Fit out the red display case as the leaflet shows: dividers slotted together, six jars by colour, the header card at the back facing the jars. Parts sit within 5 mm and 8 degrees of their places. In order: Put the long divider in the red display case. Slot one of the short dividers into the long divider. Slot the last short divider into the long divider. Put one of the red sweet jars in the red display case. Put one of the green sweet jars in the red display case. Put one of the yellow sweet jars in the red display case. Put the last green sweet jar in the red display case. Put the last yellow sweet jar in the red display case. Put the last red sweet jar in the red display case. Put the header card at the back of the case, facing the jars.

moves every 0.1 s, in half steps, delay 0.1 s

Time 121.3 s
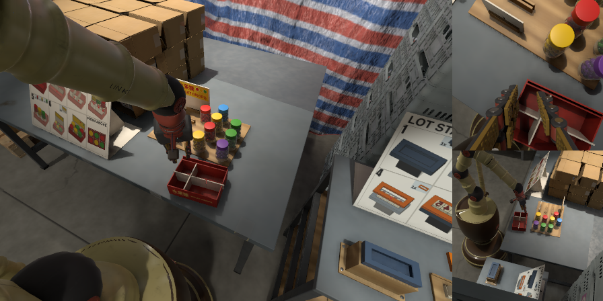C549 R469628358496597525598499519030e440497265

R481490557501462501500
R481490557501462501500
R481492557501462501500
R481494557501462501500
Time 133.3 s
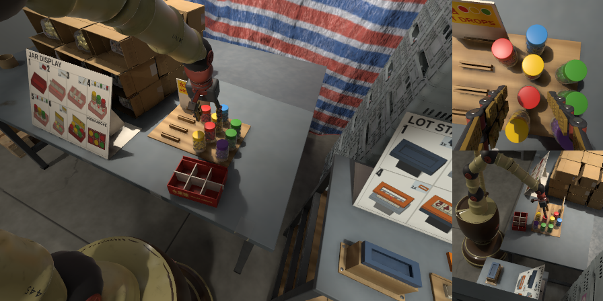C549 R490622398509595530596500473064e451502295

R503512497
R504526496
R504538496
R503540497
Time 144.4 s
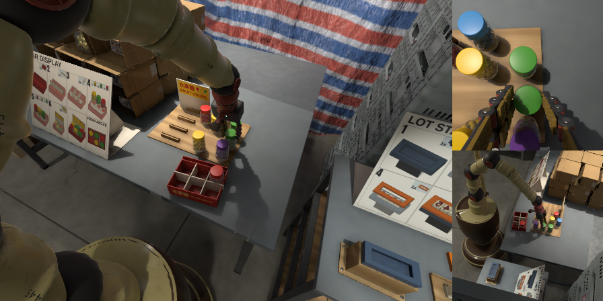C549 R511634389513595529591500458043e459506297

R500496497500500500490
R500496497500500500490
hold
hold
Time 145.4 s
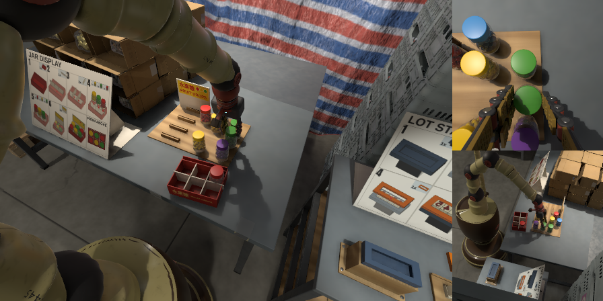C549 R511629389513595528591500458042e458505296

R491402484500524500500
R480398469500532500500
R463414444500538500500
R447442421497540500500
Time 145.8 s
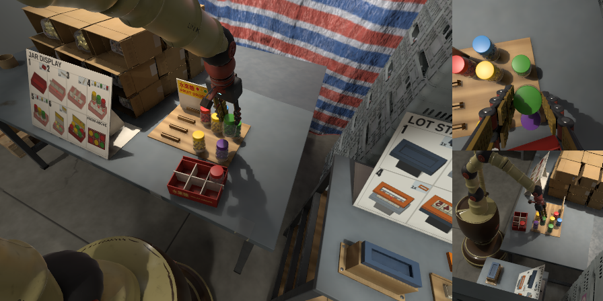C549 R508611385518595526582500442042e452499286

R437474406497538500500
R434494400499538501500
R433512399499538501500e461500424
R436518402499538501500e467504427
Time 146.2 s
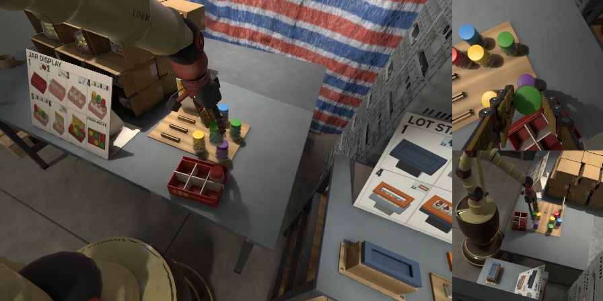C549 R495606366525595520563500422042e442495269

R445532415497532503500e479508449
R458542436497524503500
R475544460
R490536482
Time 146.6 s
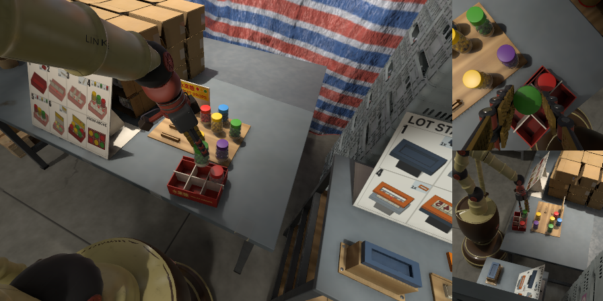C549 R485614351528595514546500411042e436496257

R497518494500500500500
R499506496
hold
hold
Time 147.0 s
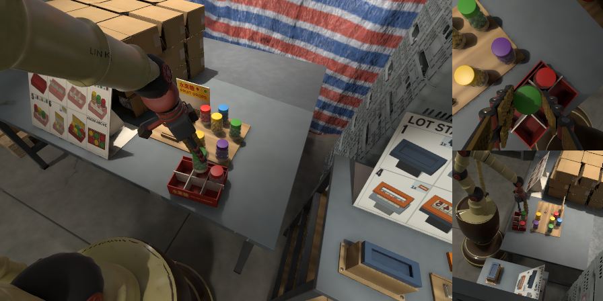C549 R484618350528595514546499411042e437496258

R502504496
R504514496501500501500
R503520494
R502520496
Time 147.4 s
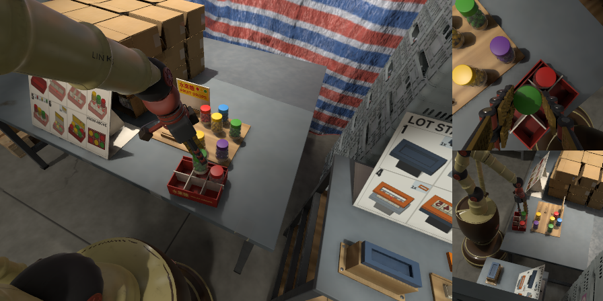C549 R485620350528595514546500411042e437497258

R499522496
R499524499
R500528497
R500534497
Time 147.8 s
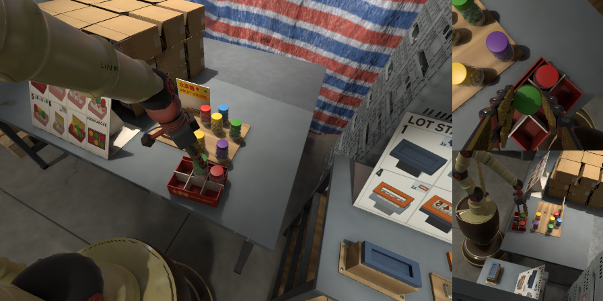C549 R485625350528595514546500411042e438497261

R500538497
R500534497
R500526497
R500516497
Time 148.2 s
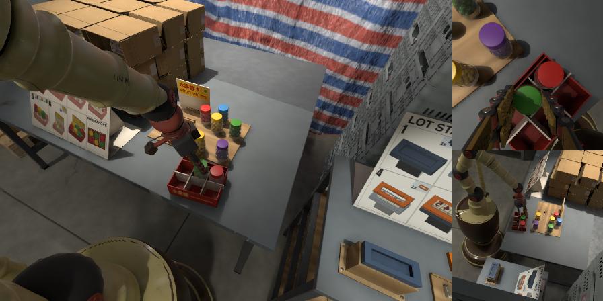C549 R485633350528595514546500411042e439499266

R500506497
R500500497
hold
hold
R500498497500500500510
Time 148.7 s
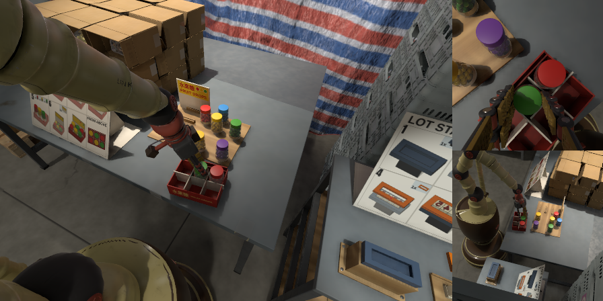C549 R485635350528595514546500411042e440499267

R500498497500500500509
hold
hold
hold
hold
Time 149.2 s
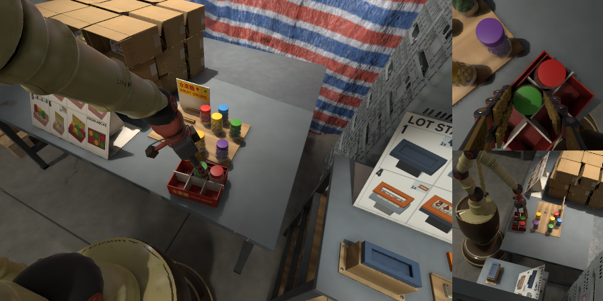C549 R485635350528595514546500411052e440500267

hold
hold
R500484497
R501468499
R500450503500498500500
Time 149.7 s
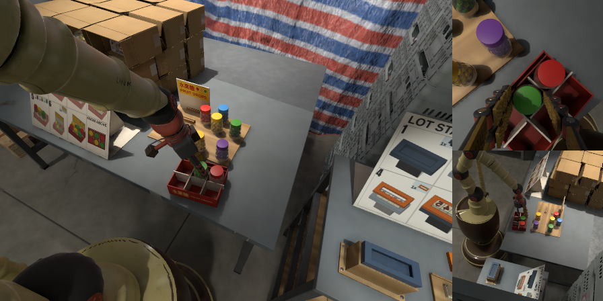C549 R485633350528595514546500411051e440499267

R498440510500494500513
R495438537500486500500
R494446565500482500500
R493460587499480501500
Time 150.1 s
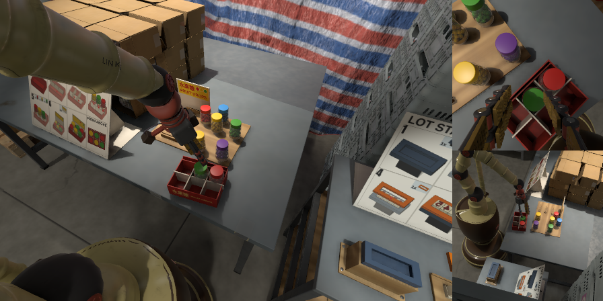C549 R484622355527595516552500414051e438497263

R491474597500478503500
R489484599501478501500
R490490593501478501500
R489502577501482501500
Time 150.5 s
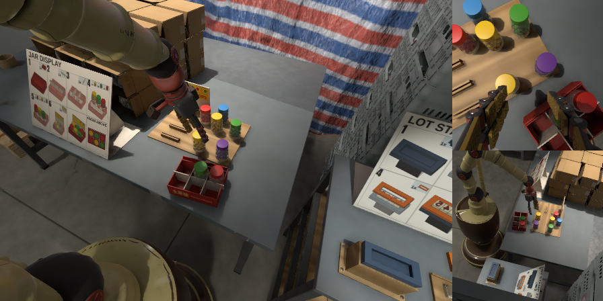C549 R482618375523595519564499423064e441497274

R493512561501484501500
R497520532503488500500
R499520511
R500512500503496500500
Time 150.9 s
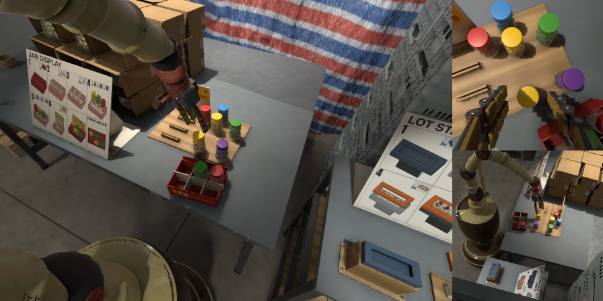C549 R481621386521596521571500430064e444500286

R500502497
R500498497500500500500
hold
hold
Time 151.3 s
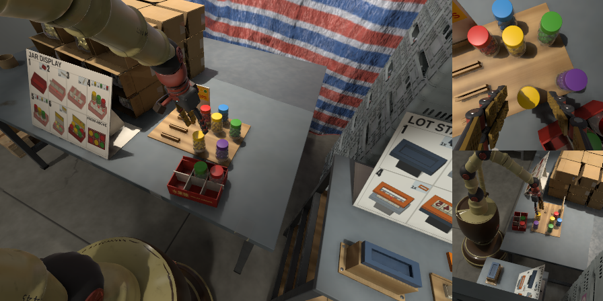C549 R481622386521596521572500430064e444500286

R502510496
R502526496
R502540496
R500542497
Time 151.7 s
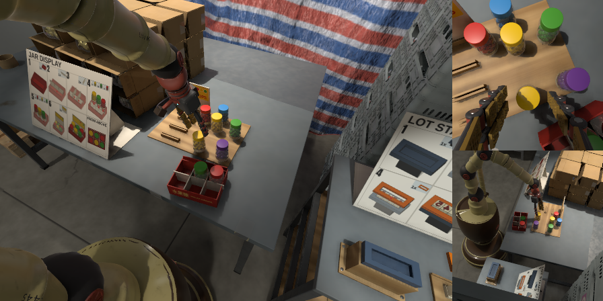C549 R481626386521596521572500430064e444501288

R500536497
R499528496
R502514496
hold
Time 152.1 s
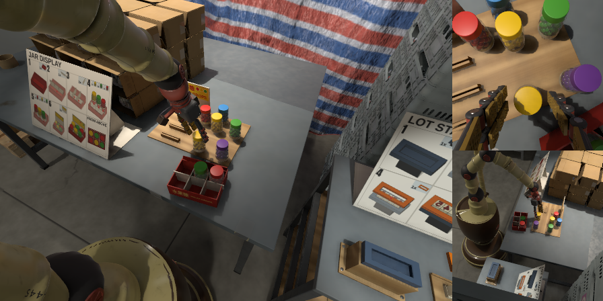C549 R481634386521596521572500430065e445503292

R500496497
R499496499500500500460
R500496497500500500460
R501496499500500500460
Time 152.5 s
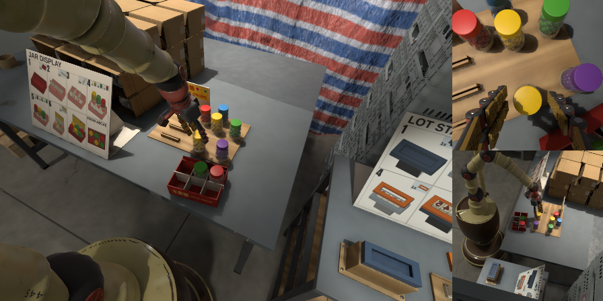C549 R481634386521596521572500430064e445503292

hold
R500498497500500500460
R500496497500500500460
R500496497500500500460
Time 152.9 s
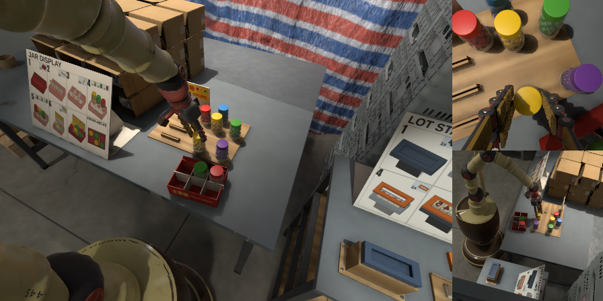C549 R481634386521596521572500430043e445503292

R500496497501500501490
R500496497501500501490
R500498497500500500490
hold
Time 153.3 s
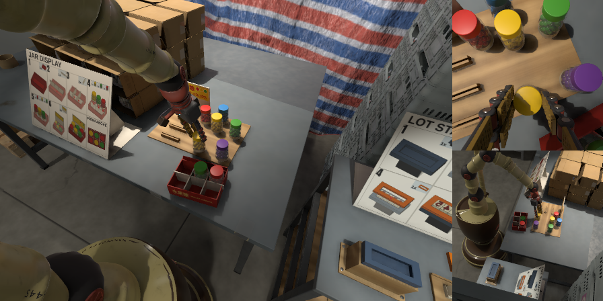C549 R481634386520596521572500430042e445503292

hold
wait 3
R501484499
R501468499
R500448497501502499500
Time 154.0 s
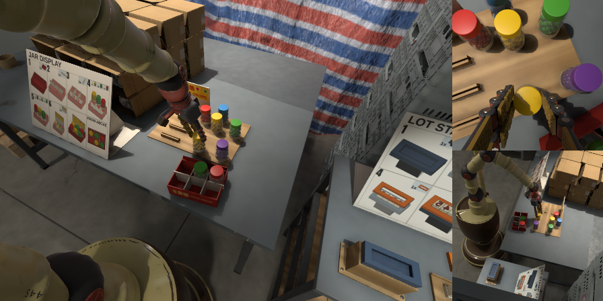C549 R481633386521596521572500430042e445503292

R499436490501506499500
R493430471500514500500
R487430450499520501500
R481440425499524501500
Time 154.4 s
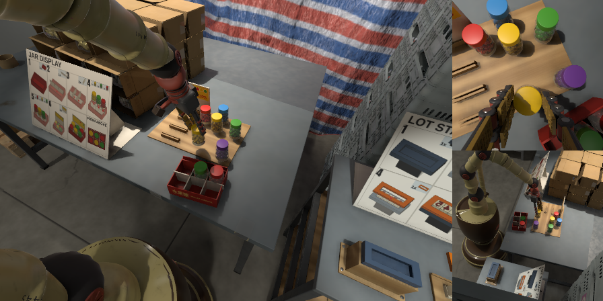C549 R480622384522595520568500427042e443500284

R475452409500524500500
R474464402500524500500
R475476404499524501500
R480500421496520501500
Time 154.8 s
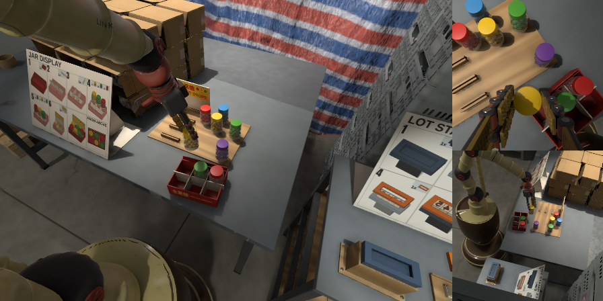C549 R475612367525595518556501417042e438496266

R485522441497514500500
R492530467
R497524484499502501500
R499512493
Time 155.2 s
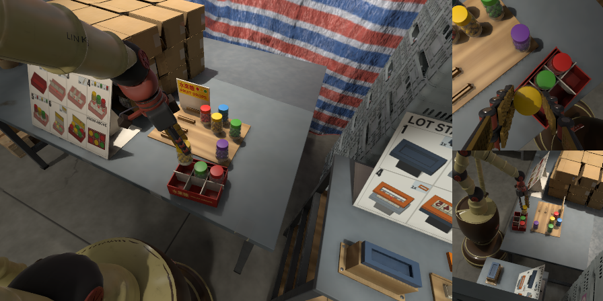C549 R472615355526595514547500412042e437496258

hold
R500498497
hold
hold
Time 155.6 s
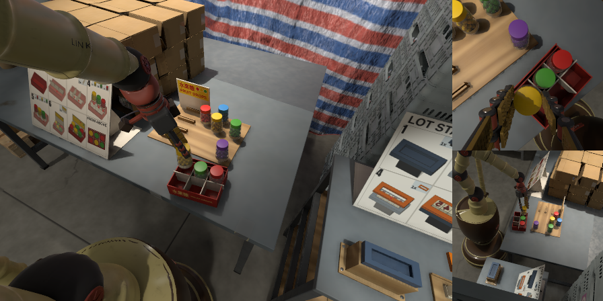C549 R472617354526596513547500412042e437496259

R500504497
R500512497
R500518497
R500518497
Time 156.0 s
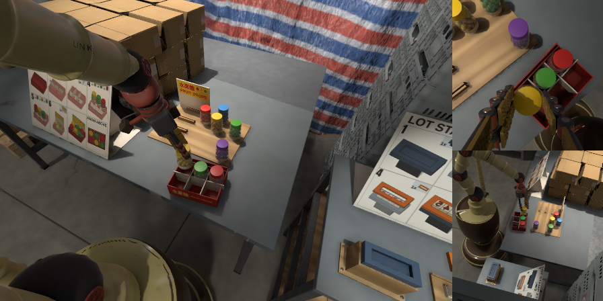C549 R472619354526596513547500412042e437496260

R500518497
R500518497
R500520497
R500522497
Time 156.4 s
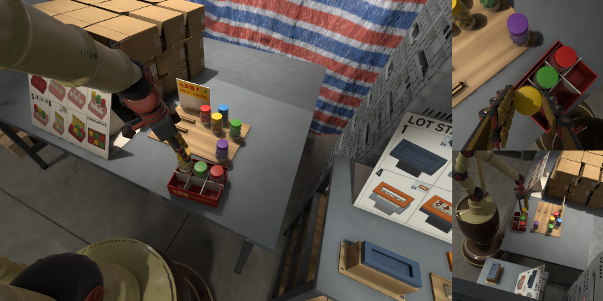C549 R472623354526596513547499412042e437497262

R500528497
R500532497
R500532497
R500526497
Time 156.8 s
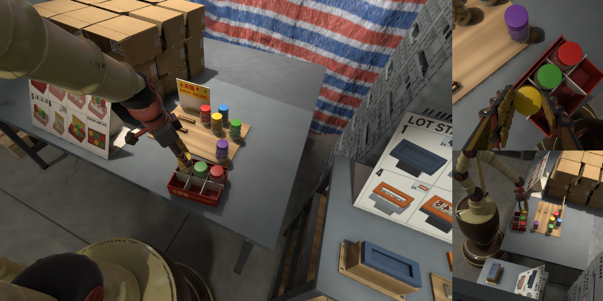C549 R472630354526596513547499412042e438498266

R500520497
R500514497
hold
hold
